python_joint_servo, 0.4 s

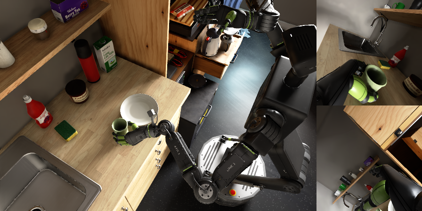R joints 125 19 -64 114 -130 81 -19, 383 100 510, 41 91 -4, 91 -41 5, 96, tips 15 -12 123, 21 106 124, 4 106 125, -13 107 122, -28 104 102. L joints 30 61 -30 109 3 -69 144, 590 435 70, 90 -13 -42, -14 -99 0, 61, tips 15 -9 124, 21 -86 126, 4 -85 125, -12 -83 122, -28 -84 109. Torso joints 379. Camera 194 767 990, 28 -48 -83, -86 -50 0
right.servo_j([2.183, 0.331, -1.125, 1.988, -2.277, 1.416, -0.324])
right.gripper.move(0.096)
right.move_thumb(0.015, -0.012, 0.123)
right.move_index(0.021, 0.106, 0.124)
right.move_middle(0.004, 0.106, 0.125)
right.move_ring(-0.013, 0.107, 0.122)
right.move_little(-0.028, 0.104, 0.102)
left.servo_j([0.524, 1.062, -0.532, 1.900, 0.044, -1.207, 2.519])
left.gripper.move(0.061)
left.move_thumb(0.015, -0.009, 0.124)
left.move_index(0.021, -0.086, 0.126)
left.move_middle(0.004, -0.085, 0.125)
left.move_ring(-0.012, -0.083, 0.122)
left.move_little(-0.028, -0.084, 0.109)
torso.move(0.379)

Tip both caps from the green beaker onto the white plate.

left.gripper.move(0.045)
left.move_thumb(0.016, -0.021, 0.124)
left.move_index(0.021, -0.081, 0.126)
left.move_middle(0.004, -0.082, 0.125)
left.move_ring(-0.012, -0.081, 0.122)
left.move_little(-0.028, -0.082, 0.109)
